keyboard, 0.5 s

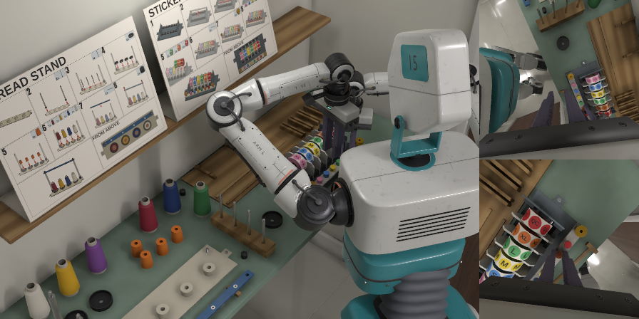R 294 1337 1543, 0 100 0, 99 0 -17, 17. L 222 1168 1370, 0 100 1, -58 0 82, 26. Base. Camera 1382, -1 66 75, 100 2 0

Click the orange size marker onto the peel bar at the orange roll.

R> r1 s1 z14
